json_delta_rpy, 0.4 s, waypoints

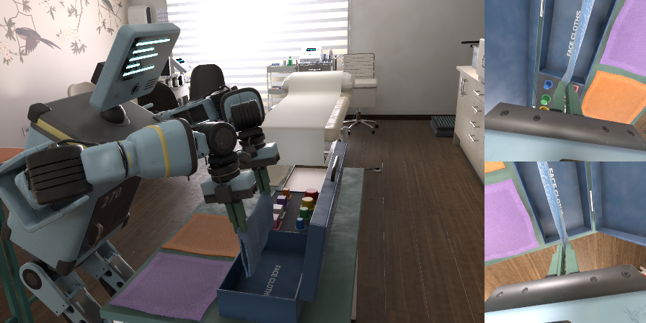R 568 -226 221, 20 -1 -98, 98 -1 20, 4. L 571 -11 221, 19 0 -98, -98 1 -19, 4. Base. Camera 840 -1014 654, -29 90 -32, 95 29 -7

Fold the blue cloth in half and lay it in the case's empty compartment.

{"right": {"position": {"x": 6.2, "y": -0.6, "z": -0.2}, "rotation": {"roll": -0.1, "pitch": -0.3, "yaw": -0.1}, "grip": 0.01}, "left": {"position": {"x": 6.3, "y": -0.4, "z": 0.0}, "rotation": {"roll": 0.0, "pitch": -0.5, "yaw": 0.0}, "grip": 0.02}, "base": {"forward": 0.0, "left": 0.2, "turn_left": 0.0}}
